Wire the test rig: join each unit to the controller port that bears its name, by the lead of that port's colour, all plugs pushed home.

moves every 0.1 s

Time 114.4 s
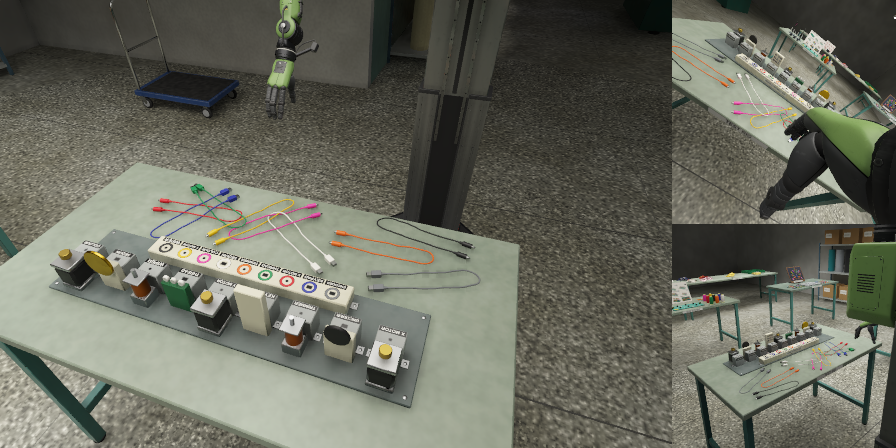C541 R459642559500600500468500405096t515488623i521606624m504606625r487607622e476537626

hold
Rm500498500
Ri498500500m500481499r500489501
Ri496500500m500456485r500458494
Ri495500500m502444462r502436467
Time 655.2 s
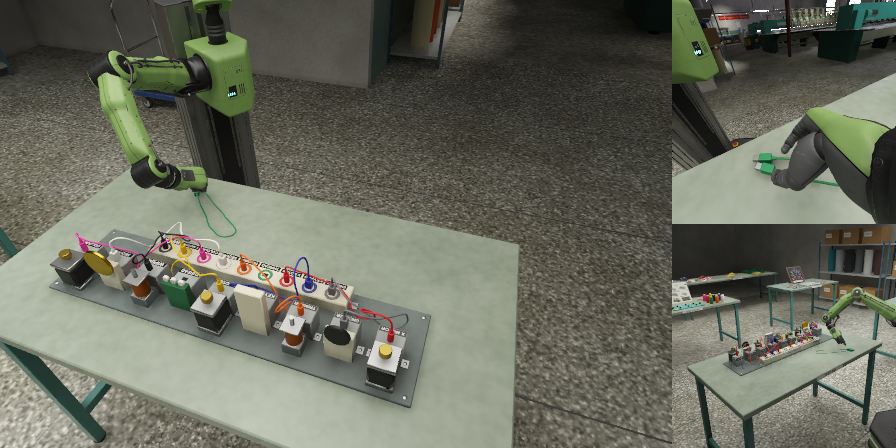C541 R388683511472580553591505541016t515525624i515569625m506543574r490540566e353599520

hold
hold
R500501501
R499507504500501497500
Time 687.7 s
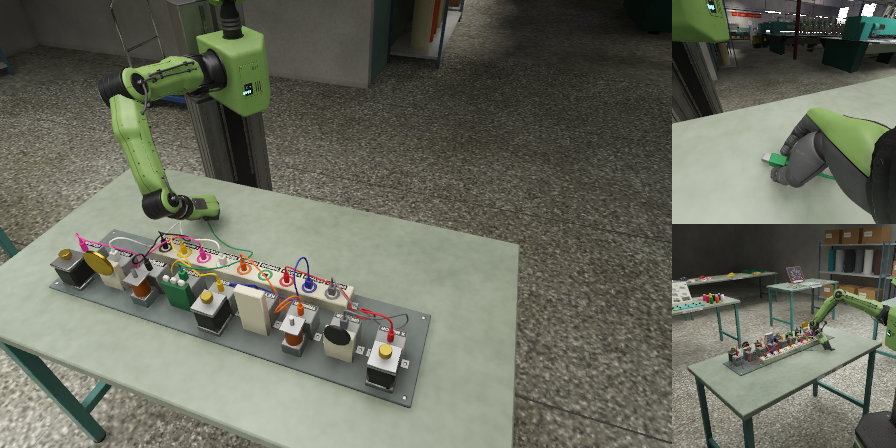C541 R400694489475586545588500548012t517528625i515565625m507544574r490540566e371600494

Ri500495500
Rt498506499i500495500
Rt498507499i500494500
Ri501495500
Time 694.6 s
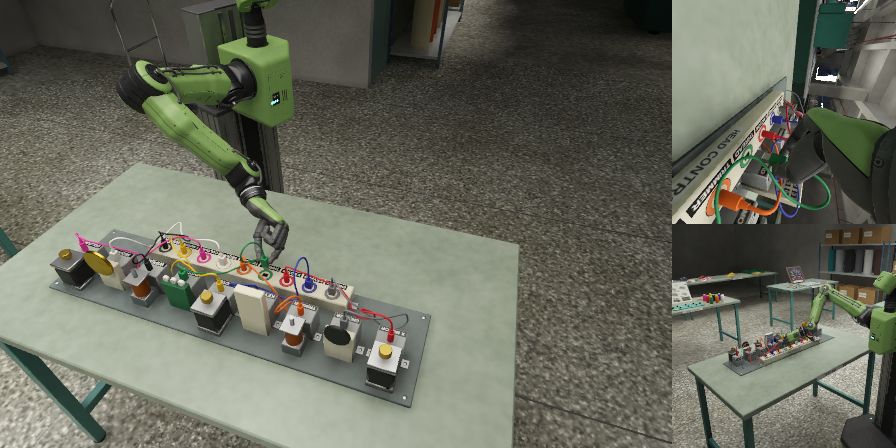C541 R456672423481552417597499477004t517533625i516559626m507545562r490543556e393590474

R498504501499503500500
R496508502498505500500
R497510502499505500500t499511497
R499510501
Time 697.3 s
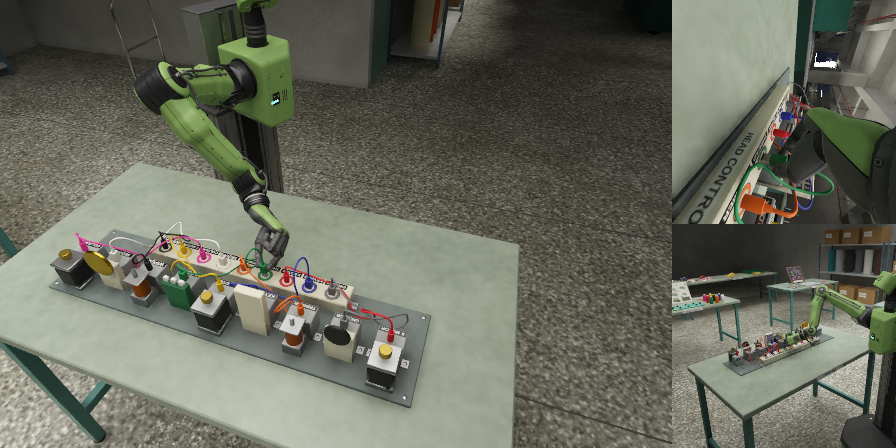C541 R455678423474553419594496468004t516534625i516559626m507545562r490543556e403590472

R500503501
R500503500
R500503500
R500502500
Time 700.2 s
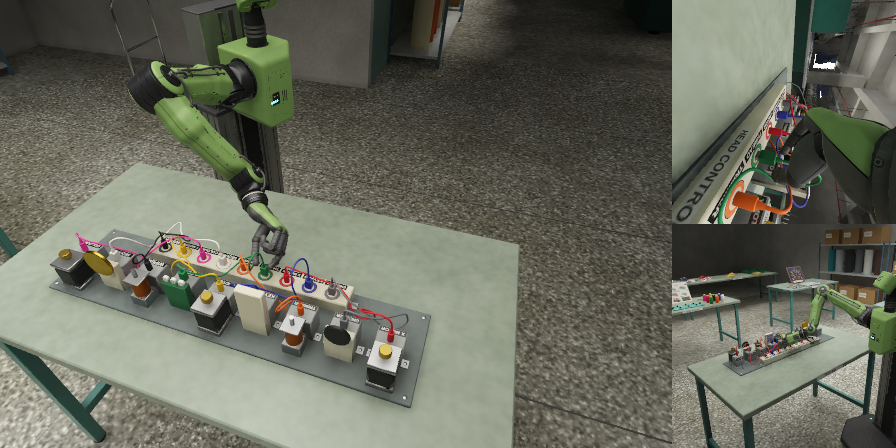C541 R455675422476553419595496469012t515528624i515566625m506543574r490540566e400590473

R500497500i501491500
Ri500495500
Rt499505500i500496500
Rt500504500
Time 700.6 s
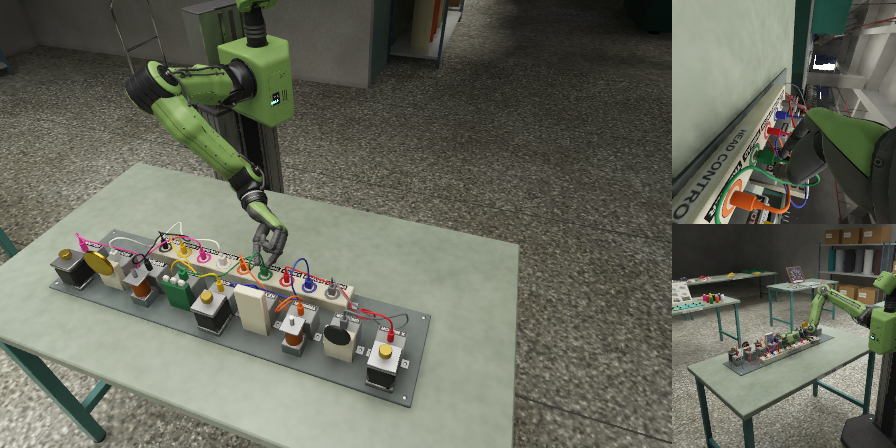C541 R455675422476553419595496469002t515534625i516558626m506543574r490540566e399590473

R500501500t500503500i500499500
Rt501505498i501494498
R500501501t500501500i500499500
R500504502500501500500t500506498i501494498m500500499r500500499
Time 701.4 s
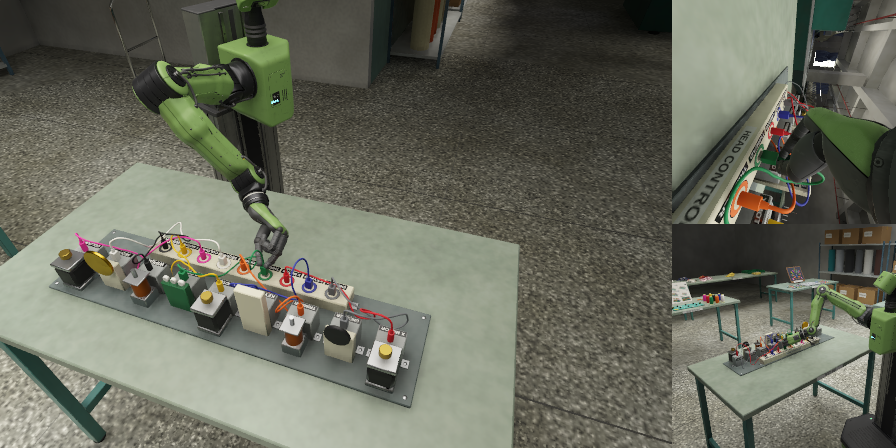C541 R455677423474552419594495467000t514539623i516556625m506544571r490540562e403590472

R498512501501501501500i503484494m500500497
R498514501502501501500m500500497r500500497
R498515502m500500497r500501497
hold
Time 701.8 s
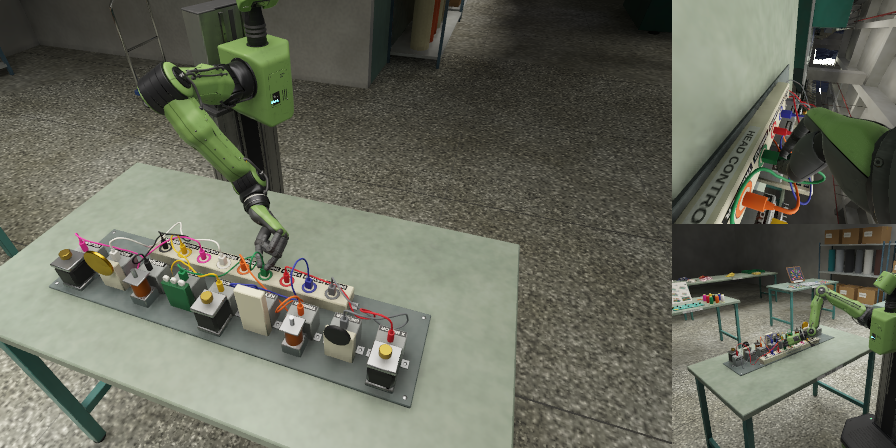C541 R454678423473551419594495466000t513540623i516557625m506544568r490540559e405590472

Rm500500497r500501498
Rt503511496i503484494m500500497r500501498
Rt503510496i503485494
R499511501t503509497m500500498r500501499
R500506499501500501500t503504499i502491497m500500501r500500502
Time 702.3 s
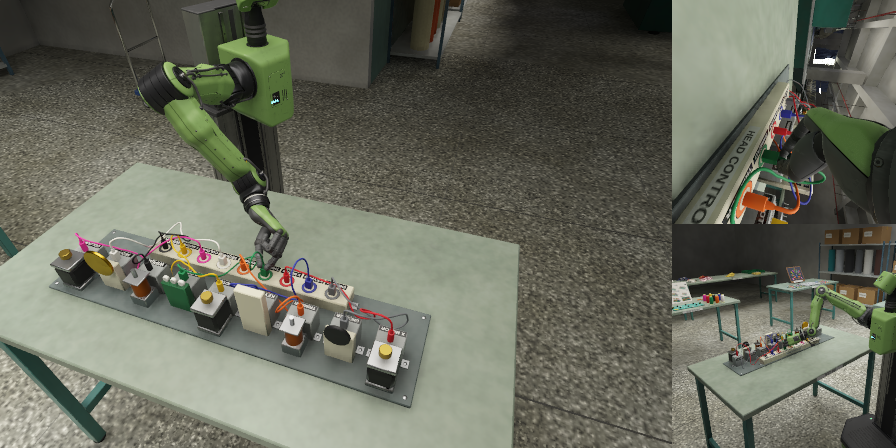C541 R454678423473551418594495466000t513540623i516557625m507544564r490542556e406590472

R501501497t502493501i500503499m500500505r500499505
R502500498501499500500t502486501i499511500m500498507r500497507
R502499503t502485501i499514500m500500508r500498507
R503497508500499500500t501486501i499513501r500500505
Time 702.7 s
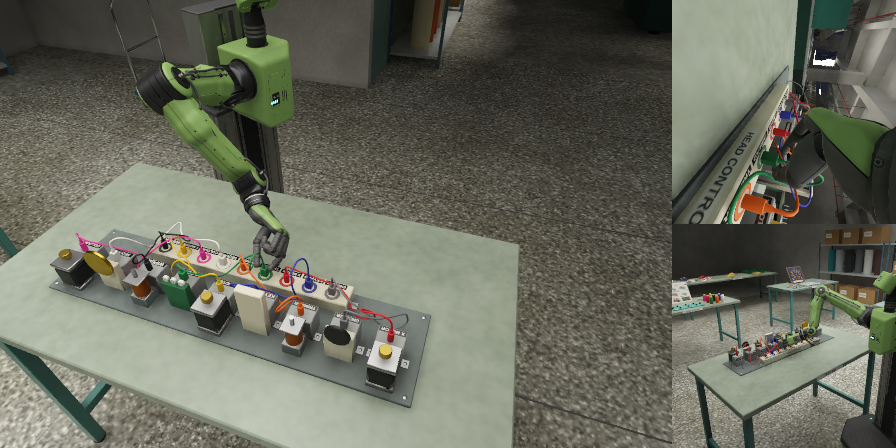C541 R455678423474552418594495467013t515527624i515567625m507543572r490539564e405590472

R504494512499498500500t500494500i499505500m499501503
R505492515499498500500t500499500i499500500m499500502
R505492515500497500500i500498500
R503494509m500500501
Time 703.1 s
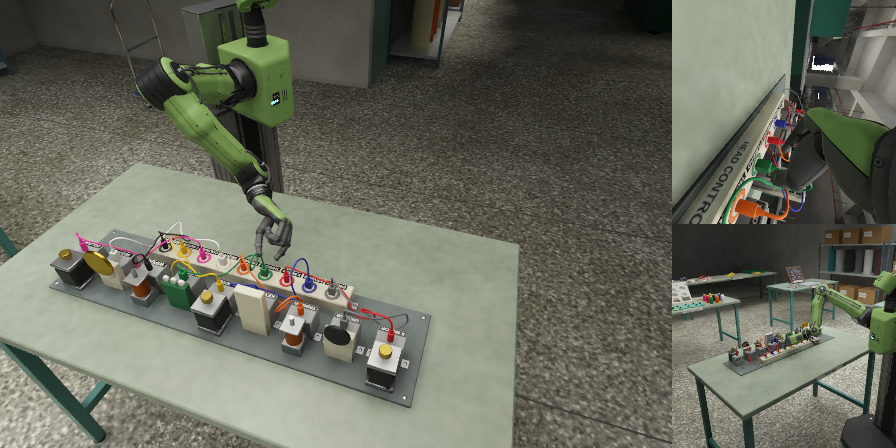C541 R457674429477551417595495470018t515524624i515570625m506543574r490541566e405588473

Rt500501500
hold
hold
R503488512499499499500t500491500i500509500
R508477524498496498500t500490500i500510500
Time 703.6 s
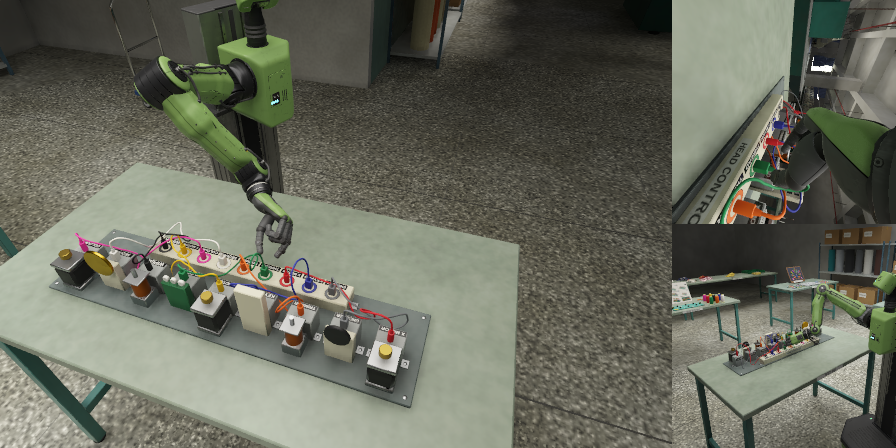C541 R458672431478551417596494471019t515523624i515571625m506543574r490541566e403587473

R518477533502488500500
R528482538506480504500
R532486540507475507500
R531488539507474508500
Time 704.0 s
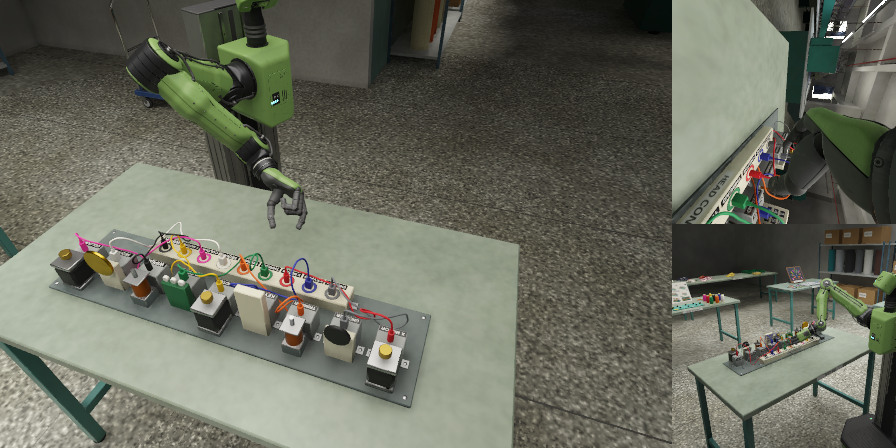C541 R469664447497556417600499496032t515515624i515579625m506543575r490541566e401578478

R524489533506477508500
R516491525504482506500
R508495513503489503500
hold
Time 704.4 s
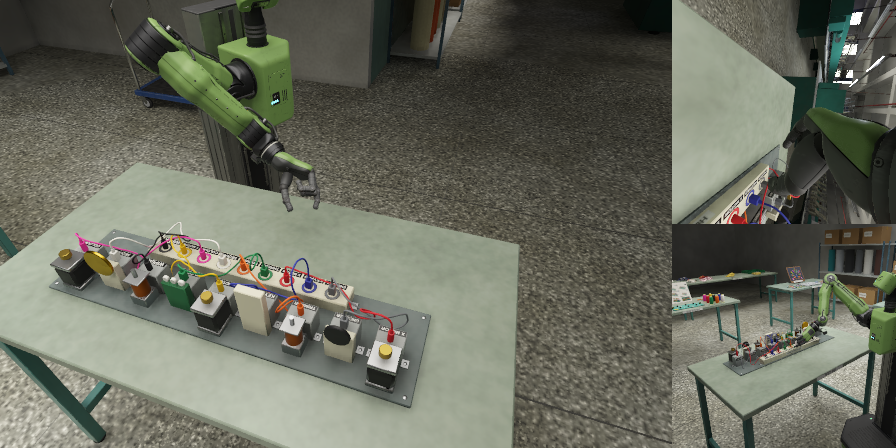C541 R477661458513561422597508523032t515514624i515579625m506543575r490541566e400571483

R500500500
hold
hold
hold
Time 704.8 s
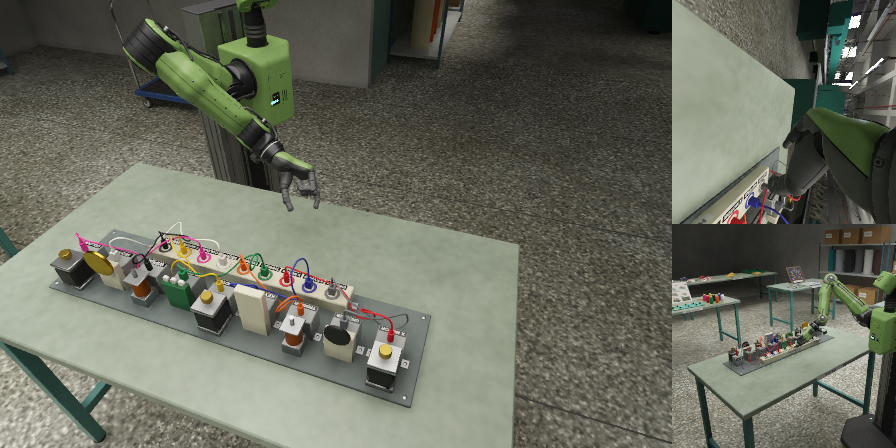C541 R477661458514562422597507523032t515514624i515579625m506543575r490541566e400572483

hold
hold
hold
hold
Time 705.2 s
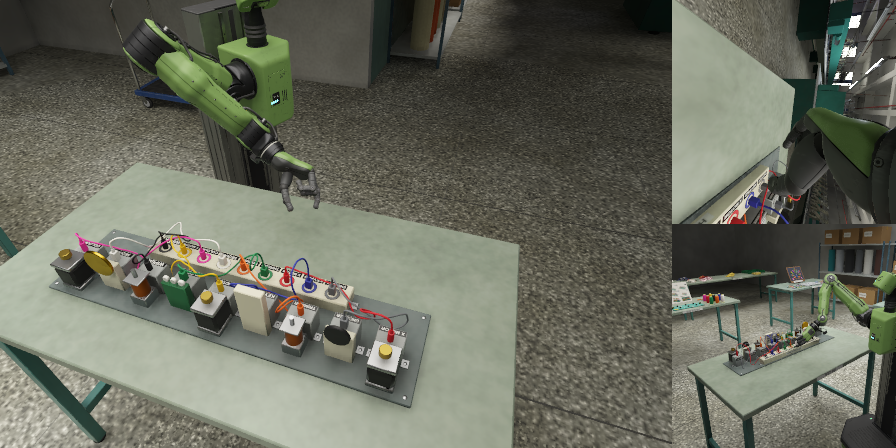C541 R477661458514562422597507523032t515514624i515579625m506543575r490541566e400572483

hold
hold
hold
hold
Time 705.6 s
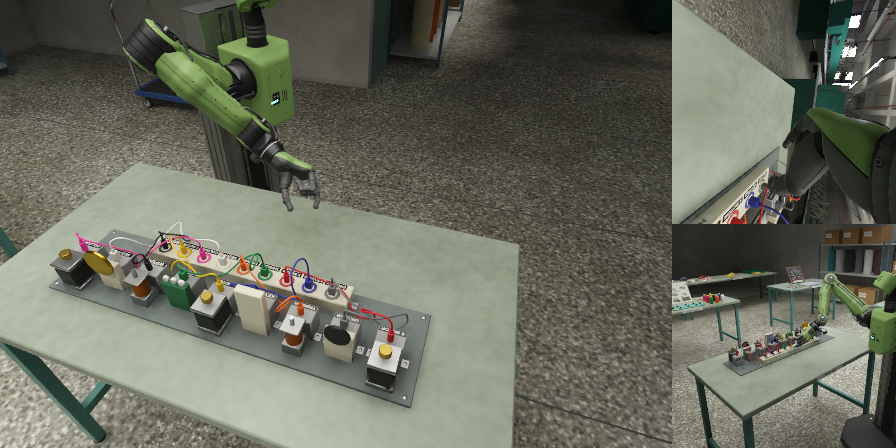C541 R477661458514562422597507523032t515514624i515579625m506543575r490541566e400572483

done
